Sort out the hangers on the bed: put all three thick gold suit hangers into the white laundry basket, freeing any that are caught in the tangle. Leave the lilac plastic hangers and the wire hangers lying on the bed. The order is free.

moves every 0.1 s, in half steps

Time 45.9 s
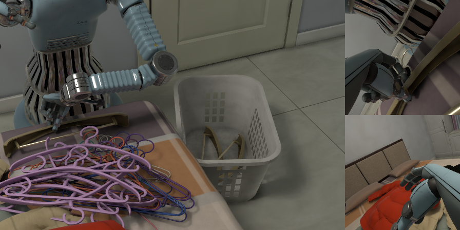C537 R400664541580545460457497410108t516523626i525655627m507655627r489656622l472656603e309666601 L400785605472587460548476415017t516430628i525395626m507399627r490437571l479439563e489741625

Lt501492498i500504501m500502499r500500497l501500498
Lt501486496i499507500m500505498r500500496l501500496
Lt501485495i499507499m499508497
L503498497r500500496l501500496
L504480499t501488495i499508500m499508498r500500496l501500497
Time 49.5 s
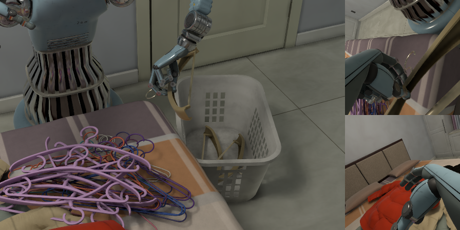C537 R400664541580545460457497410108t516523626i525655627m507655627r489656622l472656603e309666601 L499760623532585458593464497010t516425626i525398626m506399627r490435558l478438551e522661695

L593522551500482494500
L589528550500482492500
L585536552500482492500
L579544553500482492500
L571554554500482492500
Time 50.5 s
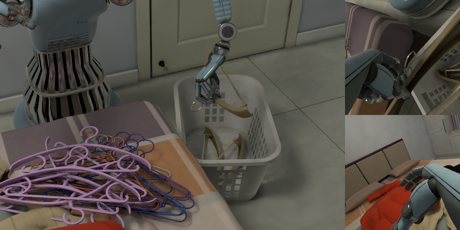C537 R400664541580545460457497410108t516523626i525655627m507655627r489656622l472656603e309666601 L538790652555578471583452528010t516425626i525398626m507399627r490435558l478438551e525670701

L520594544499486490500
L515598537501490491500
L512602532502492493500
L509604522501494496500
L503606511499496496500
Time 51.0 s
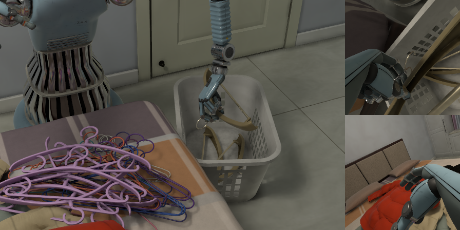C537 R400664541580545460457497410108t516523626i525655627m507655627r489656622l472656603e309666601 L543818662563574477577447536010t516425626i525398626m507399627r490435558l478438551e530691698

L499606504
L498606501
L499606498e488606474
L499606496e479610471
L498606494
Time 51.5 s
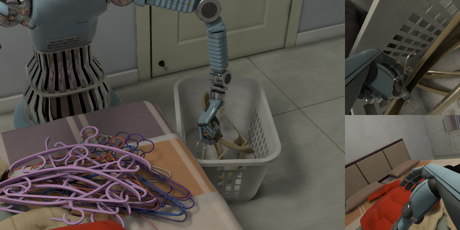C537 R400664541580545460457497410108t516523626i525655627m507655627r489656622l472656603e309666601 L544848663564574476576446537010t516425626i525398626m507399627r490435558l478438551e528721693

L498602499
L498590499
L498572499
L498554501
L500538500
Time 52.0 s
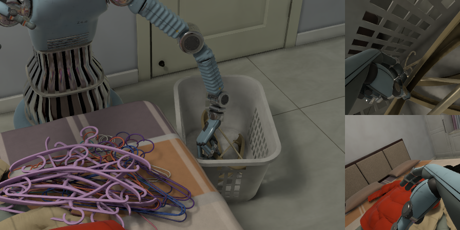C537 R400664541580545460457497410108t516523626i525655627m507655627r489656622l472656603e309666601 L544870663563574476576446537010t516425626i525398626m507399627r490435558l478438551e513748686

L500520500
L499506498
Lt500492497i499508497
hold
hold
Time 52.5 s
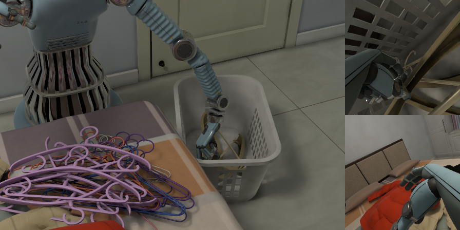C537 R400664541580545460457497410108t516523626i525655627m507655627r489656622l472656603e309666601 L543873662564573477576446537010t515426626i525399626m507400626r490435558l478438551e508753685

Lt500492498
L500498500501500502500t500496499i500503499m500504499
L498498501t500500499i500499500m500499500
Lt500502499i500497500m500497500
Lt500503501i500496500m500496500
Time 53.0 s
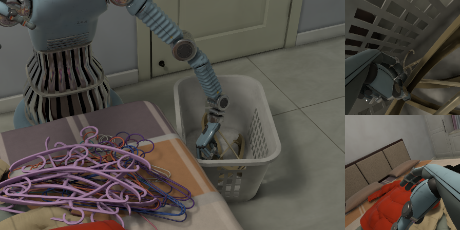C537 R400664541580545460457497410108t516523626i525655627m507655627r489656622l472656603e309666601 L543873662563574477576447537014t515428626i525396626m507398627r490435558l478438551e508753685

Lt500508501i500489501m500488500r500502503l500500502
Lt500522500i501476501m500480501r500501505l502503505
Lt501521500i500472500m500479501r500503506l501501507
L500496500t500519500i500484500m500482500r500500507l501500503
L501478502t500508500l501500502
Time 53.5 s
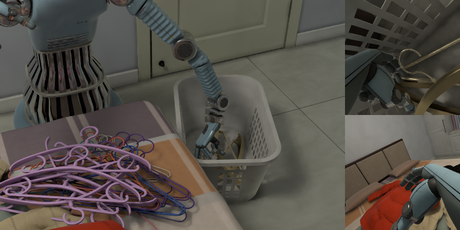C537 R400664541580545460457497410108t516523626i525655627m507655627r489656622l472656603e309666601 L543872663563574477576447537067t516453629i525367627m507372628r491438565l479439558e509753685

L502456501r500499505l501500502
L502426499t501498499r500500503l501499503
L500404500r500500503l501500502
L500392500r500500503l501500502e556378527
L500388500l501500502e542382521
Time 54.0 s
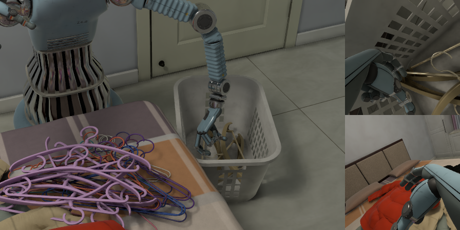C537 R400664541580545460457497410108t516523626i525655627m507655627r489656622l472656603e309666601 L544852663564574477576446537070t516455628i525367627m507368627r491437571l479440561e526725692

L500388500499498504500e529386518
L502388499500498506500e518388511
L502388499501496510500e510390505
L502386499502492512500
L504388499503490516500
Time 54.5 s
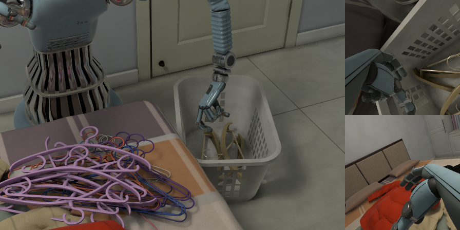C537 R400664541580545460457497410108t516523626i525655627m507655627r489656622l472656603e309666601 L544821662560577480577450539070t516455628i525367627m507368627r491437572l479439562e531694696

L504388499501490518500
L502392501503490518500
L502400501503490516500
L504422501502492514500
L504446501501494510500
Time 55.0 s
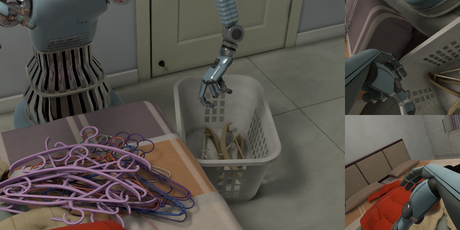C537 R400664541580545460457497410108t516523626i525655627m507655627r489656622l472656603e309666601 L544794662550585486580460545070t516455628i525367627m507368627r491437572l479439562e526674702

L502474501502496506500
L500492500
hold
hold
hold
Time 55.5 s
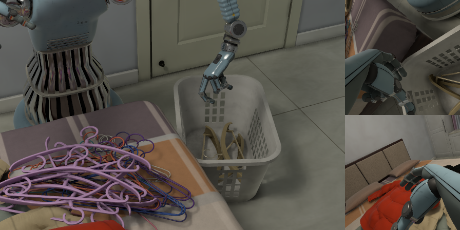C537 R400664541580545460457497410108t516523626i525655627m507655627r489656622l472656603e309666601 L544790663548587488580462546070t516455628i525367627m507368627r491437572l479439562e525671702

hold
hold
hold
hold
hold
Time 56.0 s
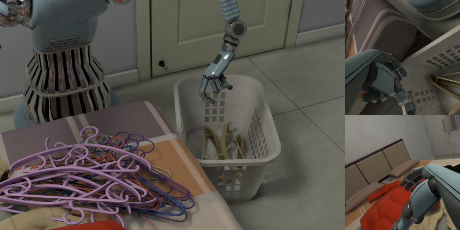C537 R400664541580545460457497410108t516523626i525655627m507655627r489656622l472656603e309666601 L544791663548587488580462546070t516455628i525367627m507368627r491437572l479439562e525671702

done
